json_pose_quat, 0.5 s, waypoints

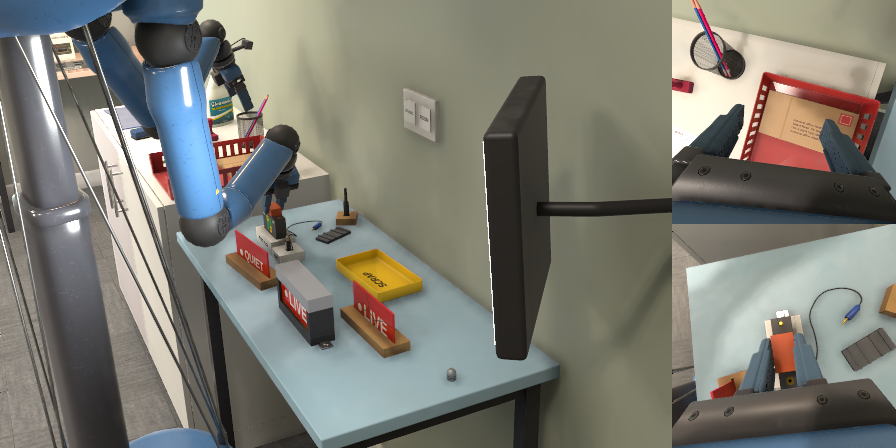R 409 62 108, 11 51 -85, 98 -19 1, 26. L 582 508 262, 40 17 -90, -9 -97 -22, 94. Base. Camera -507 -1575 824, 51 77 -38, 82 -57 -5
{"right": {"position": [0.409, 0.062, 0.108], "rotation": [0.167, -0.743, -0.612, -0.213], "gripper": 0.026}, "left": {"position": [0.582, 0.508, 0.262], "rotation": [0.102, -0.973, 0.065, -0.197], "gripper": 0.094}, "base": [0.000, 0.000, 0.000]}

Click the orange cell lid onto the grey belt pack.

{"right": {"position": [0.409, 0.062, 0.106], "rotation": [0.164, -0.748, -0.612, -0.200], "gripper": 0.000}, "left": {"position": [0.586, 0.509, 0.260], "rotation": [0.098, -0.973, 0.069, -0.196]}}
